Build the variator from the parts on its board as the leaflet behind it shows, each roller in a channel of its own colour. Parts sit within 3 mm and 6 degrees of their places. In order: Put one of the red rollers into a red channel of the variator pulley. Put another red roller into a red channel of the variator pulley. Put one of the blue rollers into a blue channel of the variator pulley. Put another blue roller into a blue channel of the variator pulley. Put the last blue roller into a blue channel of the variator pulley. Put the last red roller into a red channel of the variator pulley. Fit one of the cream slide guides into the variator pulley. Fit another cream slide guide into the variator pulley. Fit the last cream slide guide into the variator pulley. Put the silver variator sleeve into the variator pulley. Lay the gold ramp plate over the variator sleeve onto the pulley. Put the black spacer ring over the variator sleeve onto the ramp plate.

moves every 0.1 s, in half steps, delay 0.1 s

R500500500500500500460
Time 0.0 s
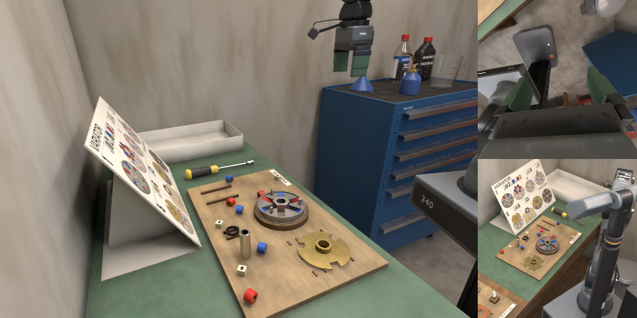C525 R572530440500600500490500600094e626463376

R498502499500502500460
R495504496500506500460
R486518492500514500500
R474536485500524500460
R459550478500530500460
R445556470500532500460
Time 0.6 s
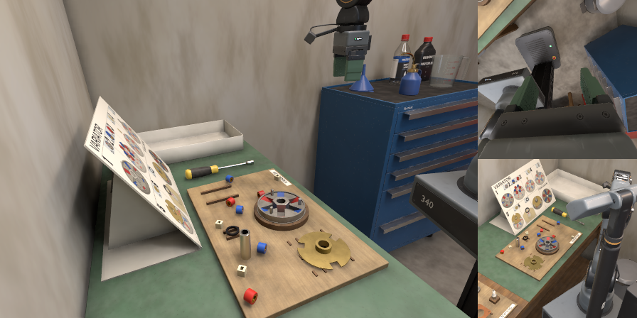C525 R570534438500600500500500600069e625463377

R436558462500534500467
R432560460500534500500
R432560460499534502500
R431560461499534502500
R431558461502534501500
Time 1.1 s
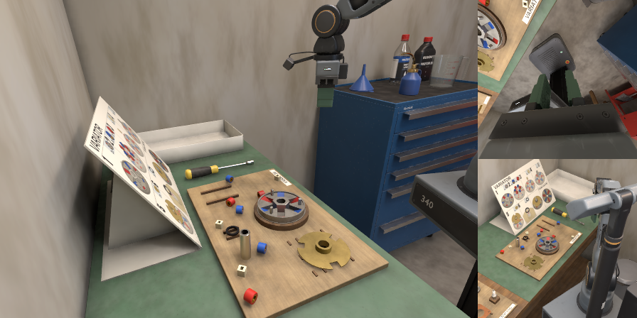C525 R553550429501600500530500595027e615465382

R431558461502534501500
R430558460499534502500
R431560461499532502500
R431560461499532502500
R430558460500534500500
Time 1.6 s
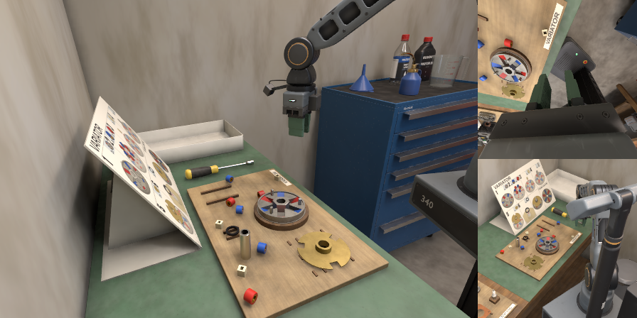C525 R535566419500600500558500581027e599471385

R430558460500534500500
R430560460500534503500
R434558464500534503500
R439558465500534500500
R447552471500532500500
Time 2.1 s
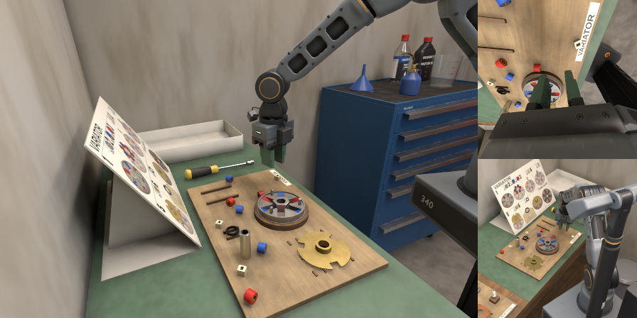C525 R515583407501600500582500557027e579485385

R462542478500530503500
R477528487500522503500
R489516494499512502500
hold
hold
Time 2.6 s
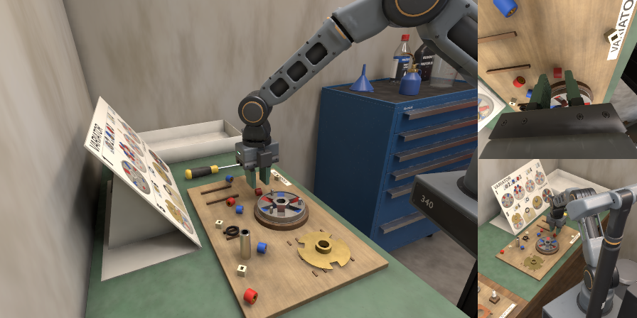C525 R508592403500600500592500540027e574491385

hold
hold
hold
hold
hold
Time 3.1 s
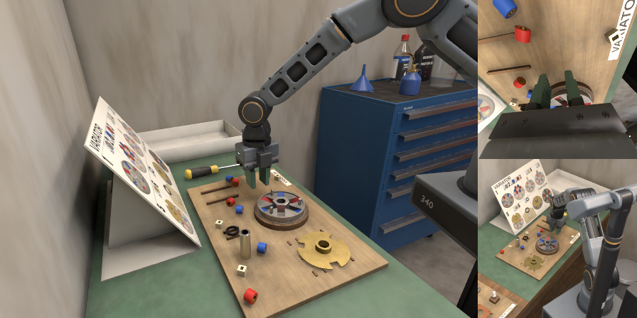C525 R508592403500600500592500540027e574491385

R500498500
R499496502500496500500
R498496503500484500500
R496498505500474500500
R494500508501468498500
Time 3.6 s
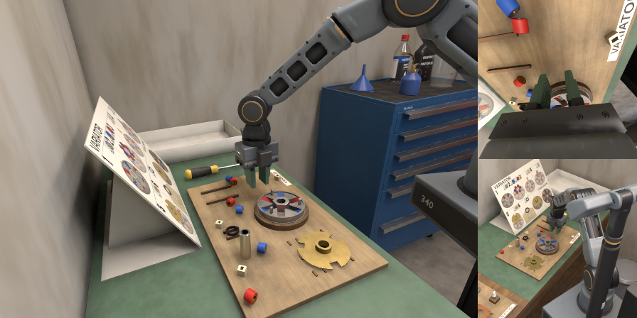C525 R508591404500600500590500544027e574491385

R491500511501466498500
R489500514500464500500
R488500516500462500500
R488500516500462500500
R489502514500464500500
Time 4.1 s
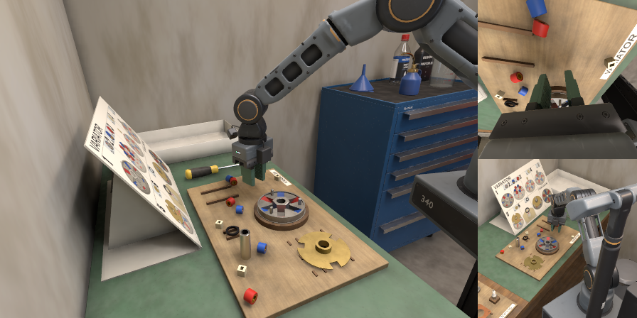C525 R505591407500600500571500570027e573493386

R489502514500464500500
R488502516500464500500
R488504516500464500500
R489502514500464500500
R490502513500464500500
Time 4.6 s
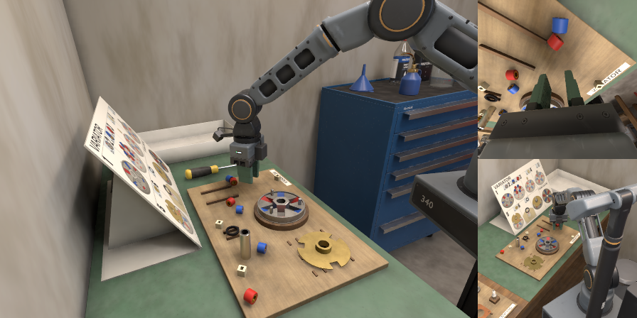C525 R502592411500600500544500590027e571496388

R490502513500464500500
R490502510500466500500
R494502508502470501500
R498502503502482501500
R499500502500492500500
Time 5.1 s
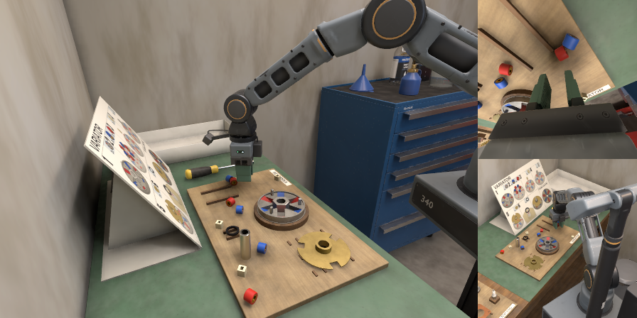C525 R500592414500600500514500599027e569499390

hold
R500500500
R501500498500500500500
hold
R500500500
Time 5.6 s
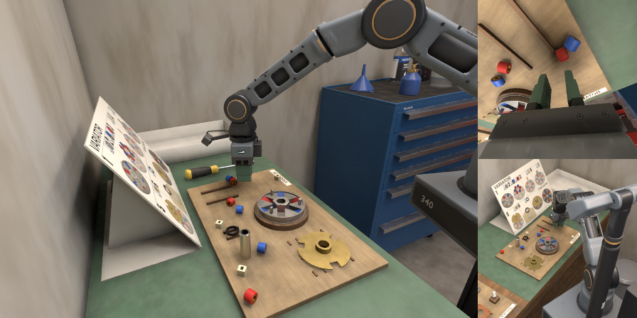C525 R500592414500600500510500600027e569499390

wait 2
R498496499500504500500
R495492493500508500500
R488492483500518500500
R481498470500528500500
R470502457500532500500
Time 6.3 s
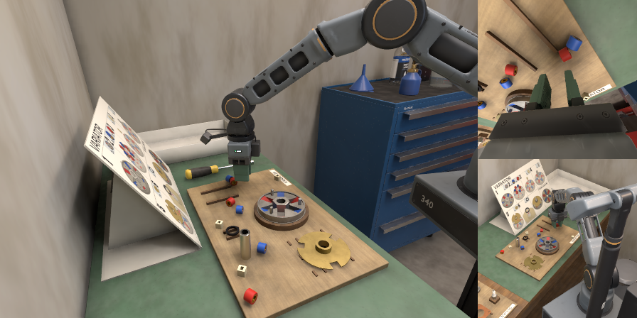C525 R498591411500600500519500598027e569499389

R462502448500534500500
R460502444500534500500
R463504446499534502500
R472504458499532502500
R479502471500528500500
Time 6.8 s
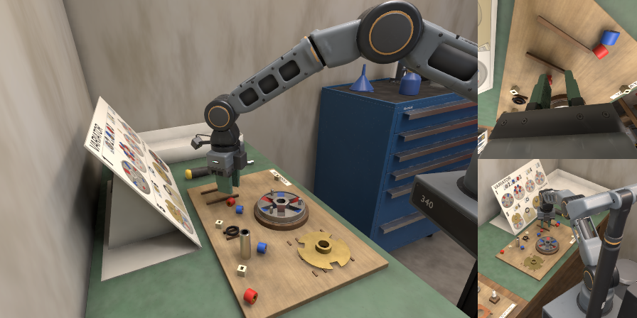C525 R489592398500600500548500588027e564504383

R490502484500518500500
hold
R498500499
hold
R500500500500500500500
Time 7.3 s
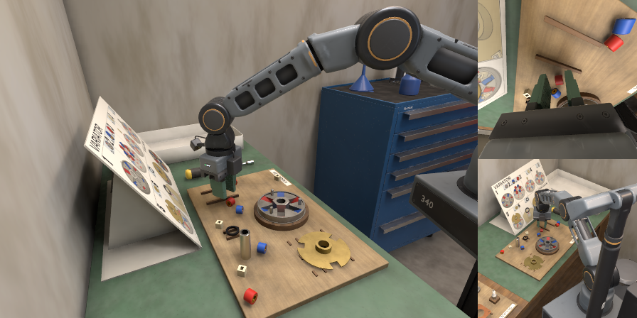C525 R487592395500600500558500582027e563507381

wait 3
R500502500
R502506501
R502514501
R500518503
R500516500
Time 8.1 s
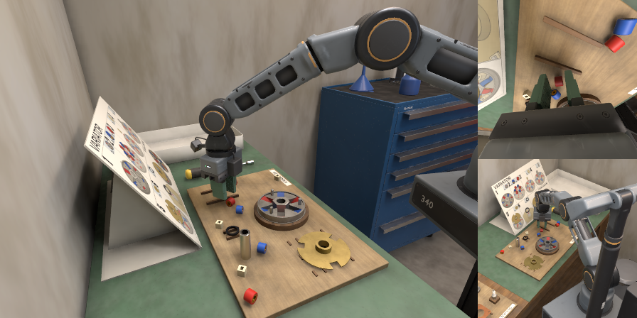C525 R487594395500600500558500582027e562507381

R500510500
hold
hold
R500500500500502500485
hold
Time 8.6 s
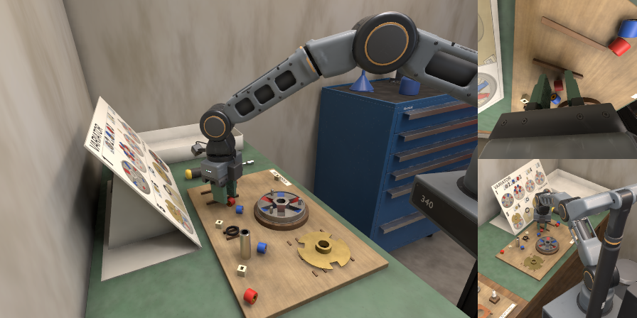C525 R487596395500600500558500582027e562508381

R500500500500500500500
hold
hold
hold
R500498500500500500496
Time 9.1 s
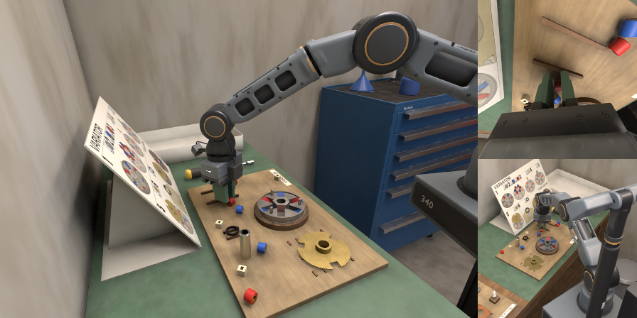C525 R487596395500600500558500581015e562508381

hold
hold
hold
R500492500
R503480500500496500500
R507462498499488502500
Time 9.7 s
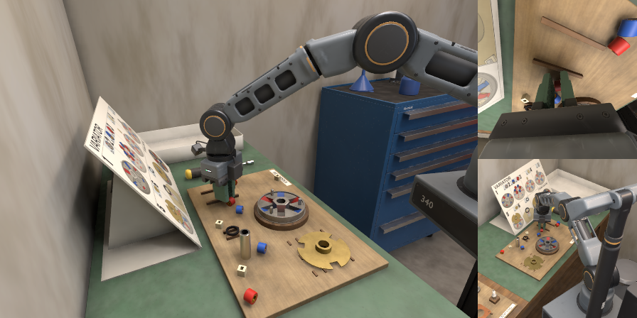C525 R487595395500600500558500581014e562508381

R517450495498478506500
R530448491497470508500
R543456488498464506500
R550474485499462507500
R555488482499462507500
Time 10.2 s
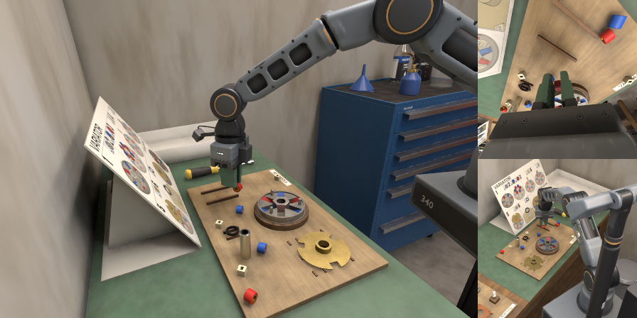C525 R493584393495600498539504592014e569495380

R558498482498462509500
R558500482500462510500
R558500482501464508500
R558500482501464508500
R558500482501462508500
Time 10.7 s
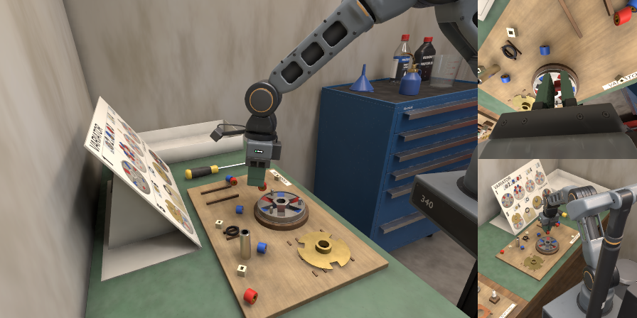C525 R507583389488599495505505600014e581482378

R556500483503462510500
R550500485503462510500
R541502486503464510500
R527508491502472507500
R517514495503480505500
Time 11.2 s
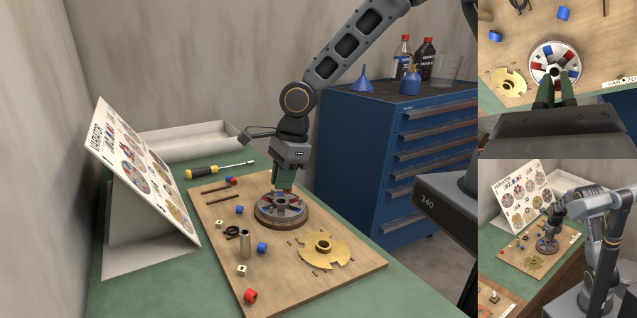C525 R521583384481598492471502596014e591474376

R506514499502488504500
R501510498
hold
hold
hold
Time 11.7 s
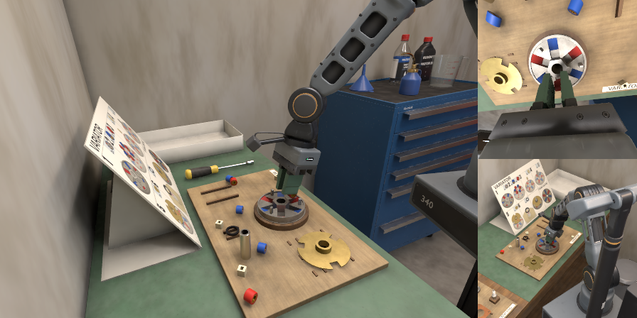C525 R523585383479597492462500592014e591474376

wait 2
R500504503
R500510503
R499518502
R500526500
R500522500
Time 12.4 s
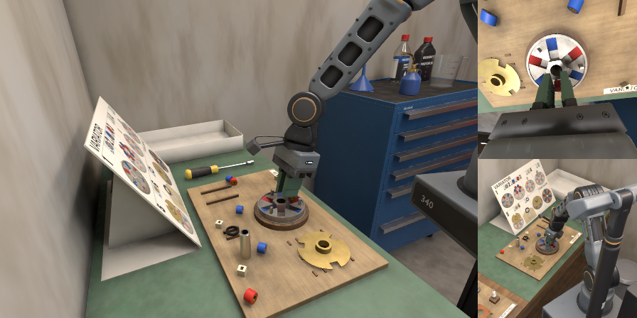C525 R523588384479597492462500592014e590475377

R500514500500500500510
R500506500500500500505
hold
hold
hold
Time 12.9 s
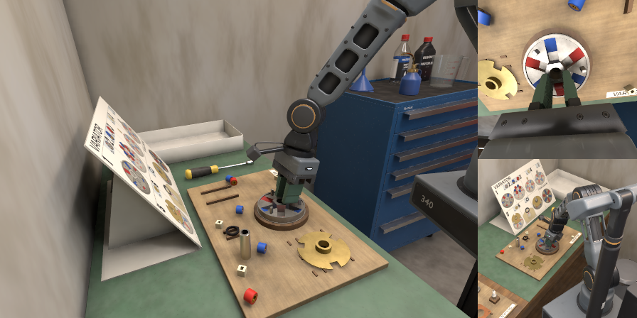C525 R523591384479597492462500593020e587477377

hold
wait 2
R500492500
R500482500
R500468497
R497460490501498498508
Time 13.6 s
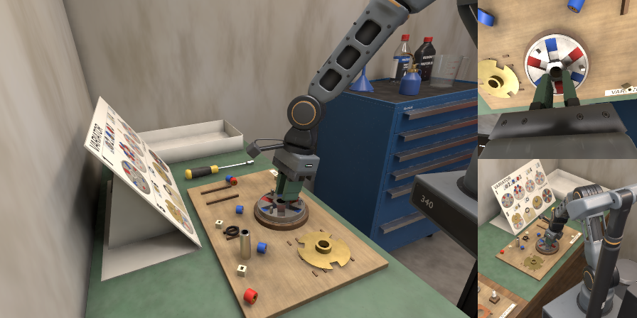C525 R523588384479597492462500593019e589476377

R490464474502492497500
R484478455504488495500
R476492433507482495500
R468498417508478493500
R466500407509474492500
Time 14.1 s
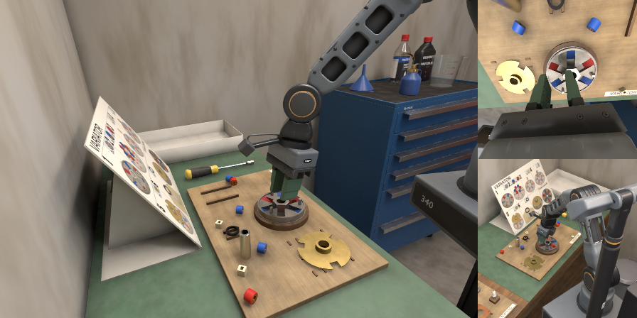C525 R519582372483598493452498588027e590474372

R465500404507474491500
R465500402507474491500
R464502403507474491500
R464512403505472491500
R466520407505474491500
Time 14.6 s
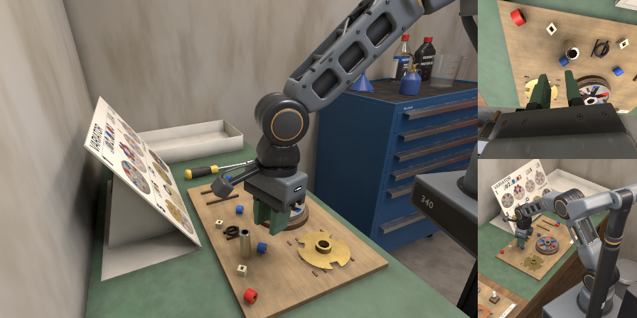C525 R509582347493600498433497574027e582481361

R470530418505478491500
R476536433502482494500
R483534456501488496500
R491526475500492497500
R496516489
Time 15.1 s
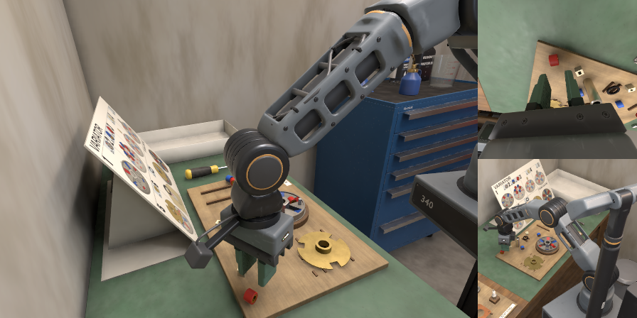C525 R503591329500600500421500561027e572494350

R498508499
R499502502
hold
R500500500
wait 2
R500502500
R500506500500502500500
R500514500
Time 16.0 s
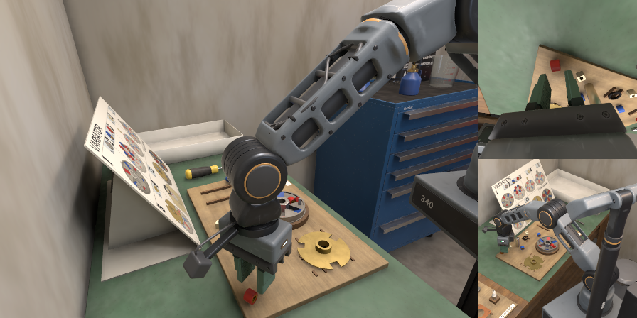C525 R503592329500600500420500561027e571496350

R499518502
R499516502
R502510501
hold
R500500500
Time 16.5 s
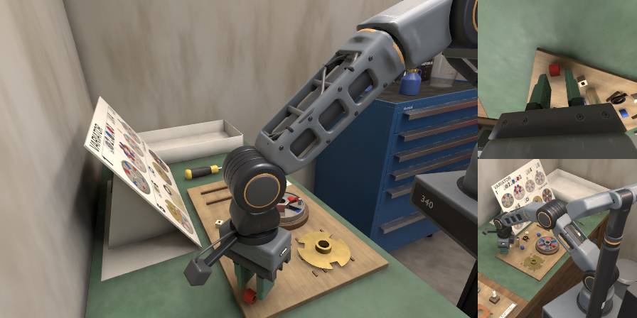C525 R503596329500600500421500561027e570497349

hold
R500500500500500500484
hold
R500500500
hold
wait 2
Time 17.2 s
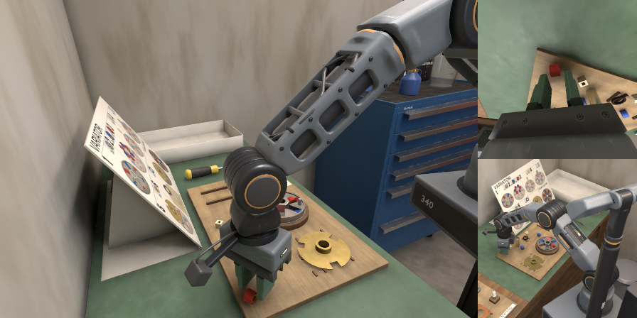C525 R503596329500600500421500561021e570497349

hold
hold
R500500500500500500496
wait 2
R500492500
R502482501
R502464507503496500500
R505452517504492501500
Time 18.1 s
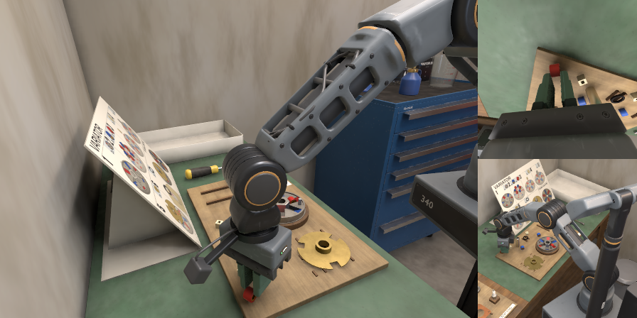C525 R503594329500600500421500561014e570496349

R511448534506486499500
R519456553510480497500
R523470571510478497500
R528486585510478497500
R531496593511478496500
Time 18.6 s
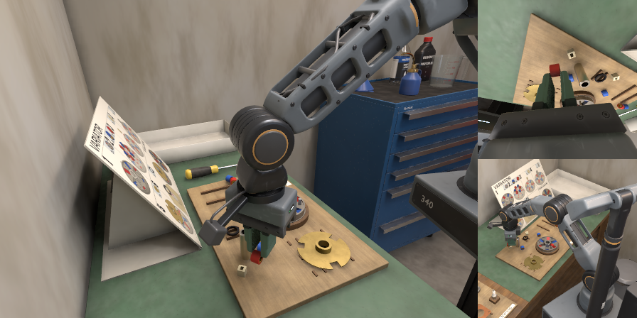C525 R506583340500600506413497550014e576488354

R532498596511476496500
R533500597511476496500
R532500596509478495500
R529500589509478495500
R525500578511478496500
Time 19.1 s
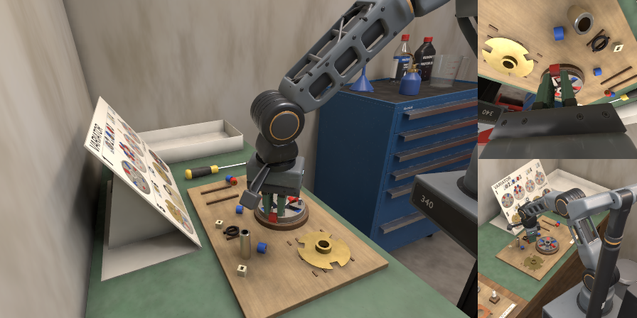C525 R515582365502599515405498530014e581481364

R520500562509480495500
R512502543508482496500
R507510523505488497500
R504514508
R502514501
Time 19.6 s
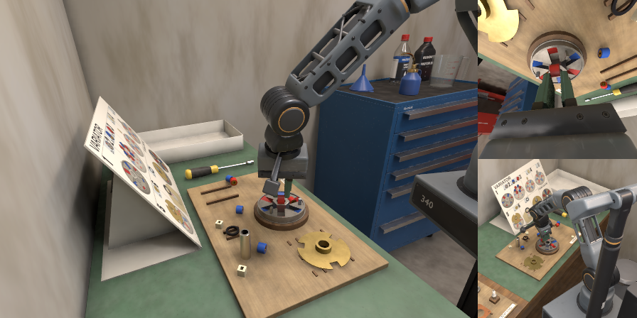C525 R520583379503598522401500513014e583479368

R498508499
hold
hold
R500500500
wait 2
R500504500
R500510500
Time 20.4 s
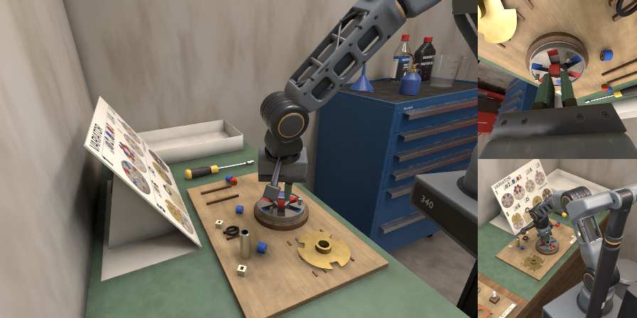C525 R520585379503598522401500513014e582480368

R500520500
R500526500
R500522500
R500514500500500500510
R500506500500500500505
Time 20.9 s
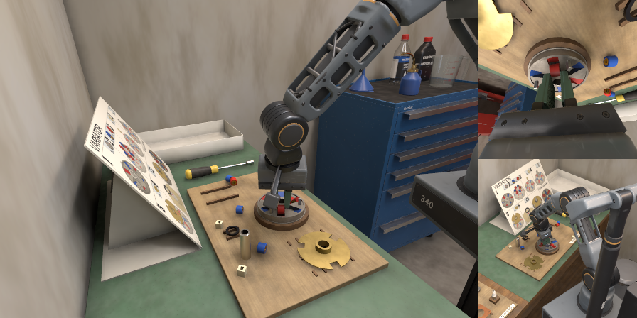C525 R520590379503598522401500513014e580482368

R500502500
hold
hold
hold
hold
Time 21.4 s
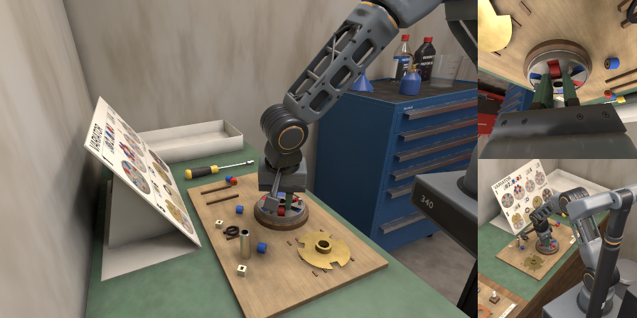C525 R520591379503598522401500513019e579483368

hold
R500490500
R500482500
R500478500
R497482500500500500508
R483488499496502502500
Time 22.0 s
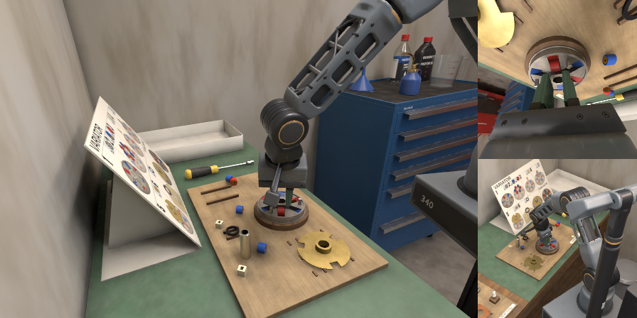C525 R520588379503598522401500513019e581481368

R466496501490504503500
R442500503485506503500
R422502502480508502500
R415510502478510503500
R422520502479510504500
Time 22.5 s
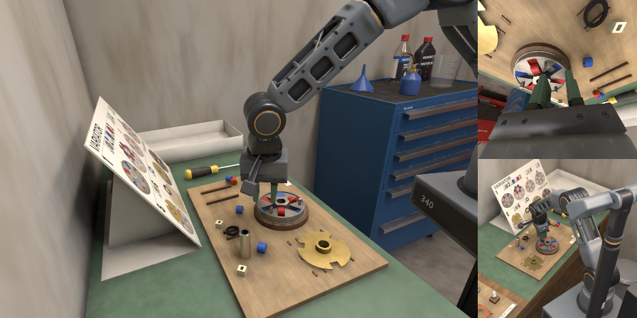C525 R508587380502599512402500518027e576486371

R444524504485506503500
R466524501490504503500
R484516500
R494510501
hold
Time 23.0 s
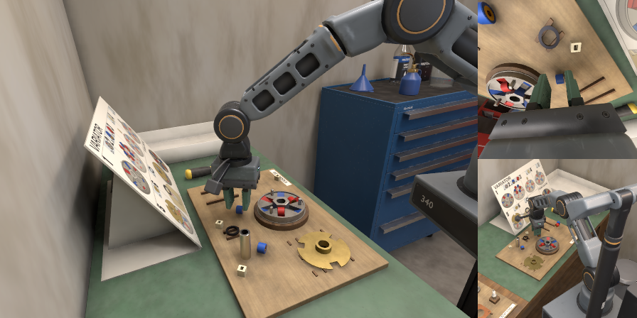C525 R495592380500600500403500523027e567497374

hold
hold
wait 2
R500502500
R498506499
R498512499
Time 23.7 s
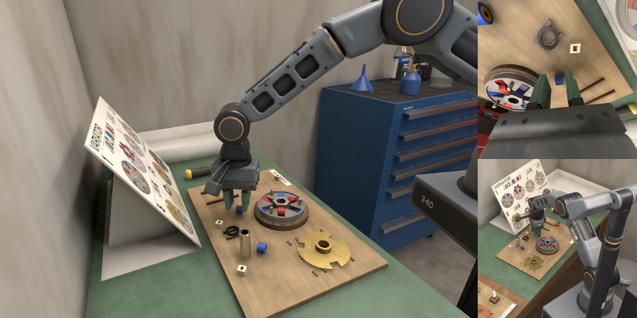C525 R495593380500600500403500523027e567497374

R498516499
R500514500
R500510500
hold
hold
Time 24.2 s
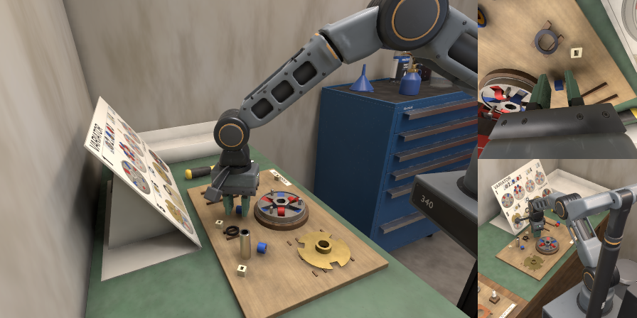C525 R495596380500600500403500523027e566499374

R500500500500498500484
hold
R500500500500500500500
hold
hold
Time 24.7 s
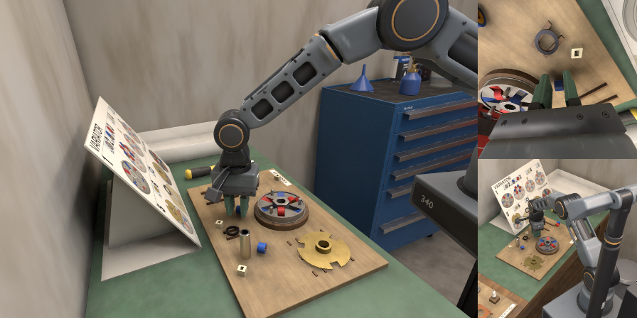C525 R495596380500600500403500523015e566499374

hold
hold
R500500500500500500496
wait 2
R500490500
R502478501
R510458503497500500500
R522446504494498501500
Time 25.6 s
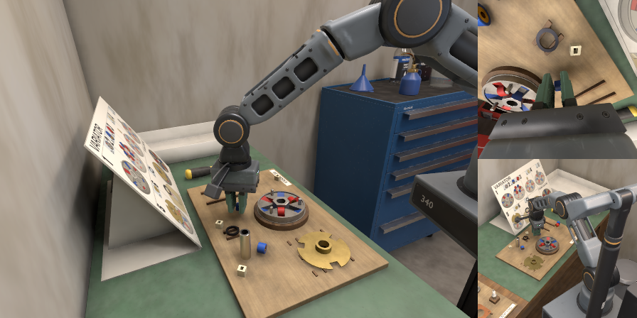C525 R495593380500600500403500522014e567498374

R544448509489494501500
R565460515484492500500
R579476519480492502500
R585490518479492504500
R575498515480492502500
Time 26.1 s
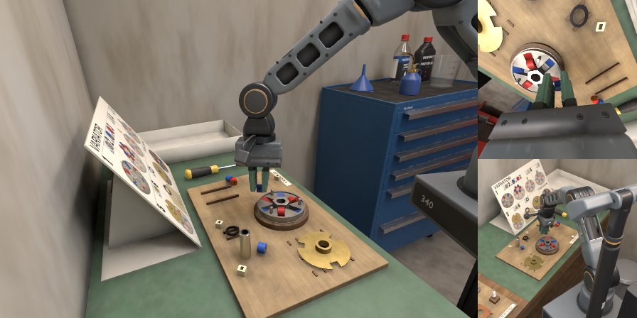C525 R510583383498599487401500517014e578485377

R557502512486494502500
R531508506492496501500
R513514503
R503514502
R502510501
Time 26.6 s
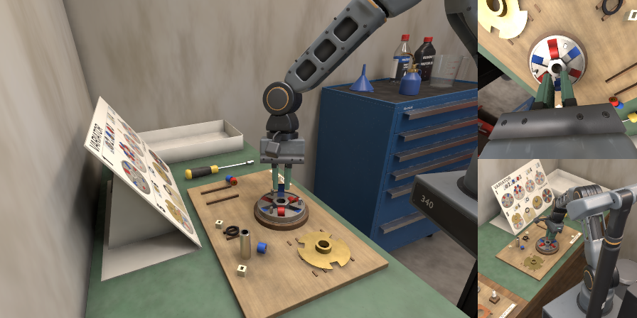C525 R521585385497597478401500513014e584480381

R500504500
hold
hold
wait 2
R500504500
R499510502
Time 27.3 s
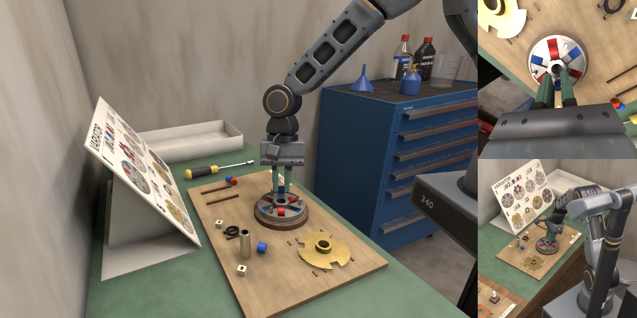C525 R521585385497597478401500513014e584480381

R499520502
R499526502
R500522500
R500514500500500500510
R500506500500498500505
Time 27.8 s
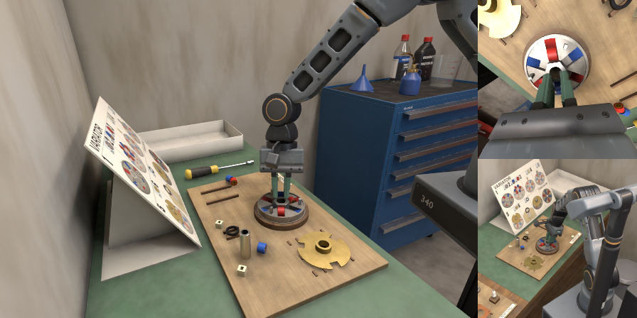C525 R520590386497597478401500513014e582482381

hold
R500500500500500500500
hold
hold
hold
